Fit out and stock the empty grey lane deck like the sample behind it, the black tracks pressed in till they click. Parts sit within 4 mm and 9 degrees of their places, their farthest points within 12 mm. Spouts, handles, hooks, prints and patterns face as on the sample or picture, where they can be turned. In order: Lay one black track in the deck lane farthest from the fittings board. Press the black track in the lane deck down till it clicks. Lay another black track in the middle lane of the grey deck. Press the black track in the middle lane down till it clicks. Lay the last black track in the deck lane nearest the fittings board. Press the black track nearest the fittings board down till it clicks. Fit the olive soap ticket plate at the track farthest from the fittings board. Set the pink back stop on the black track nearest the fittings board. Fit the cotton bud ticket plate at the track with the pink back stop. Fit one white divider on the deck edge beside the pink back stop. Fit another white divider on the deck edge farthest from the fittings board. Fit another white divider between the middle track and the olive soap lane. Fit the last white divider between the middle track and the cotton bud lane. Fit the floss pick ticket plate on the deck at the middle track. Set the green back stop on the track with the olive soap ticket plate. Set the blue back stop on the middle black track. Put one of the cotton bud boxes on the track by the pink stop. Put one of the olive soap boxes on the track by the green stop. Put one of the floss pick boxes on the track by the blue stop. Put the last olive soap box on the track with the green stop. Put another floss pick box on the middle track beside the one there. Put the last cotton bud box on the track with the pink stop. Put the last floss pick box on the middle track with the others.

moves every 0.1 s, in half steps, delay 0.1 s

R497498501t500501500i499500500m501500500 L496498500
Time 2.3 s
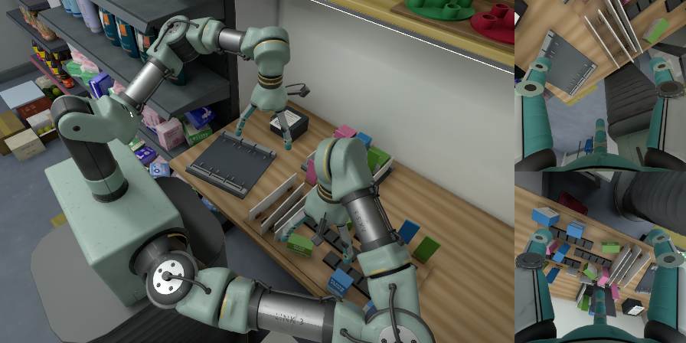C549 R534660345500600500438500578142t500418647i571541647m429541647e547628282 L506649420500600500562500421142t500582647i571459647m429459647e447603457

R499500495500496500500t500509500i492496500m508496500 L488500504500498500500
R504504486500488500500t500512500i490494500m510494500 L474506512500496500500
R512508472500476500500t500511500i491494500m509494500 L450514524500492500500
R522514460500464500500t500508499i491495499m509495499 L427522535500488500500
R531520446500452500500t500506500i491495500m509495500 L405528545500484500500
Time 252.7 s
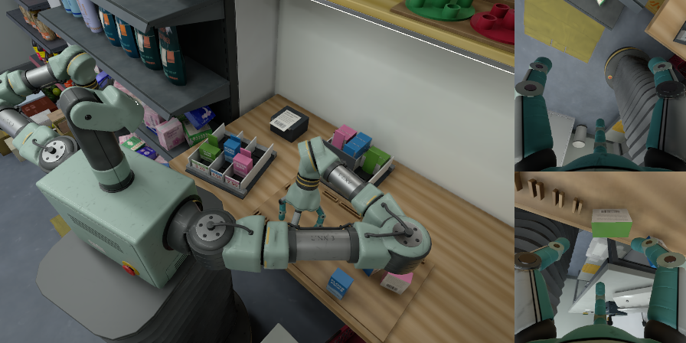C549 R527698369488595470562484423099t500442647i550529647m451529646e567643325 L371681459500600500598500522142t500582647i571459647m429459647e307642438

R507548488
R502528497
R498512499
hold
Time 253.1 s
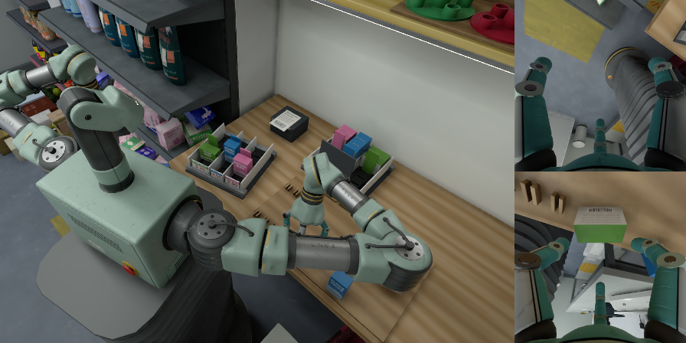C549 R529707365488594468563483424099t500442647i550529647m451529646e567646321 L372681459500600500598500522142t500582647i571459647m429459647e307642438

hold
hold
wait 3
R498498499
R497498500
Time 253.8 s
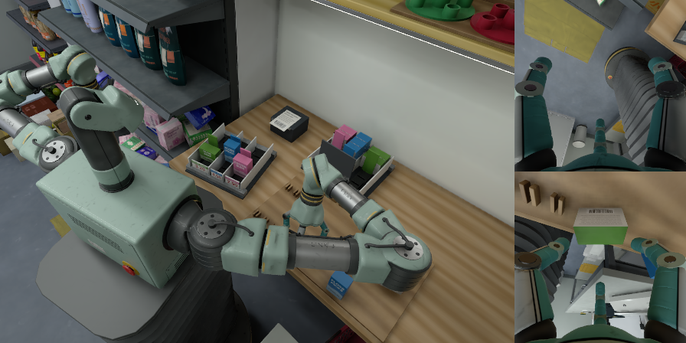C549 R529708365488594468563483424099t500442647i550529647m451529646e567646321 L371681459500600500598500522142t500582647i571459647m429459647e307642438

hold
hold
hold
hold
R503510500
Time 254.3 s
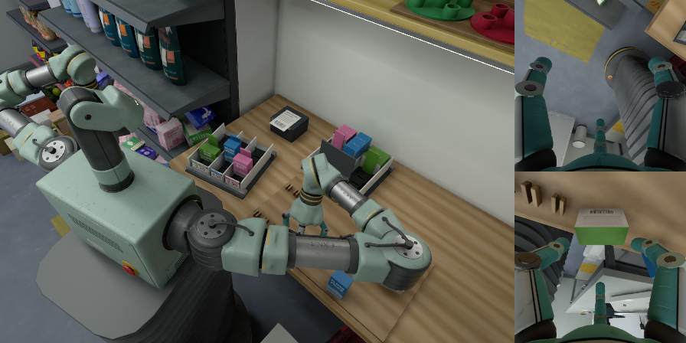C549 R529708366488594468563483424099t500442647i550529647m451529646e567646321 L371681459500600500598500522142t500582647i571459647m429459647e307642438

R506522499499500502500
R504532498
R501532498
R500522497
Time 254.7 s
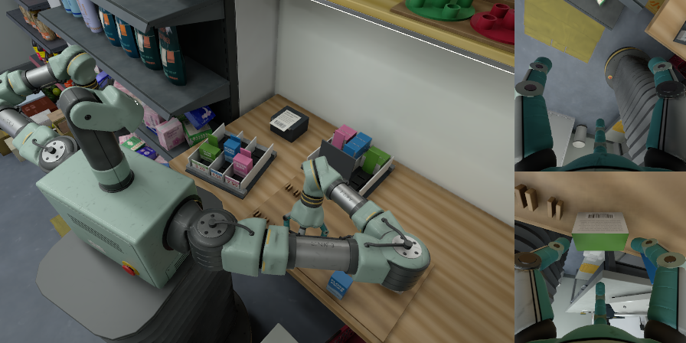C549 R530711366487594468563483424099t500442647i550529647m451529646e567648322 L371681459500600500598500522142t500582647i571459647m429459647e307642438

hold
hold
hold
Rt500505500i497498500m504498500
Rt500513500i490494500m511494500
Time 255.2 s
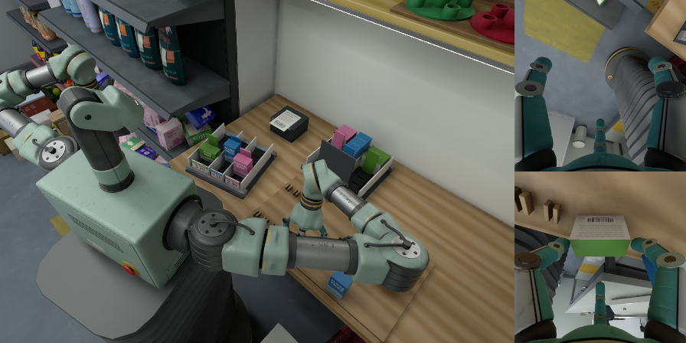C549 R530714366487594468563483424099t500442647i550529647m451529646e567649322 L371681459500600500598500522142t500582647i571459647m429459647e307642438

Rm511494500
Ri490494500m510494500
Rt500500499i498498500m501499500
Rt500504499i494494499m503498499
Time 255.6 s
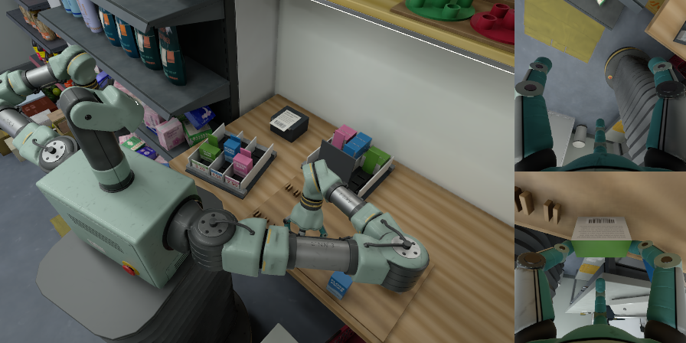C549 R530714366487594468563483424081t500451647i544527647m461523646e567649322 L371681459500600500598500522142t500582647i571459647m429459647e307642438

Rt500508499i491491499m506496499
Rt500510499i490491498m508496499
R498494499t500512499i488490498m508495499
R498480499t500512499i489489498
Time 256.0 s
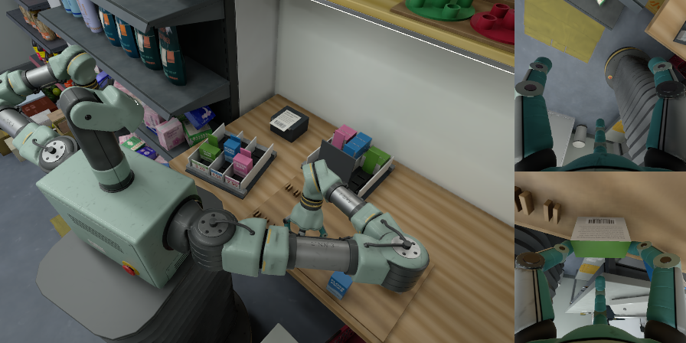C549 R530714366487594468563483424076t500451647i542526647m467519646e567649322 L371681459500600500598500522142t500582647i571459647m429459647e307642438

R497462500i490488498
R490438510i490487498
R477422523500502500500
R451424548
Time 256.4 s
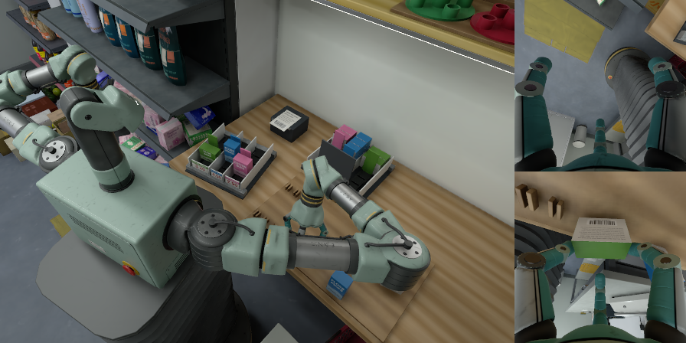C549 R529709366487594468563483424071t500452647i541528647m472516645e567647322 L372681459500600500598500522142t500582647i571459647m429459647e307642438

R430438572500504500500i491486498
R411460590500504500500
R403476599500506500500
R399486601500506500500
